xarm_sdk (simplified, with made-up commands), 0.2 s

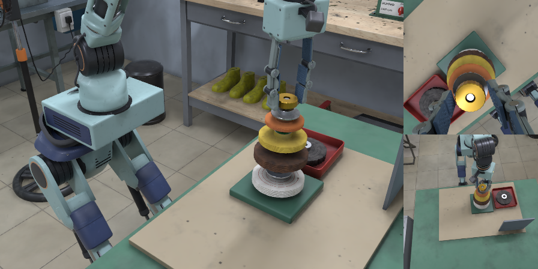R 578 3 251, 1 1 -100, -43 -90 -1, 51. Base. Camera 922 -691 630, -53 67 -53, 78 62 0
arm.set_servo_cartesian([578.2, 2.6, 250.6, -179.5, -0.1, -25.7])
arm.set_gripper_position(314)
base.move(0.0, 0.0, 0.0)

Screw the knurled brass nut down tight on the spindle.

arm.set_servo_cartesian([577.6, 3.4, 250.6, -179.5, -0.1, 1.3])
base.move(0.0, -0.2, 0.0)
